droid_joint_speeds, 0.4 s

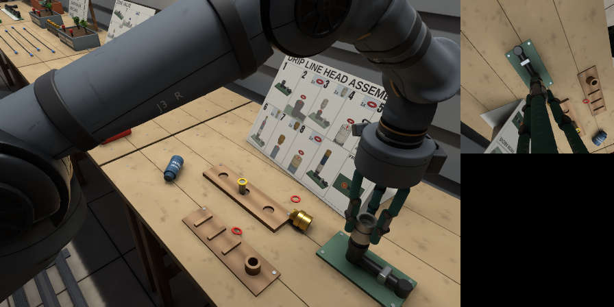R joints 76 -43 61 65 -17 64 42, 498 -410 107, 0 1 -100, -100 4 0, 37. Torso joints 824. Base. Camera 45 -420 557, 67 46 -59, 55 -83 -2

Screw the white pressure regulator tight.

[-0.02, 0.01, -0.01, 0.01, -0.01, 0.00, 1.97, 0.74, -0.002, 0.000, 0.000, 0.000]
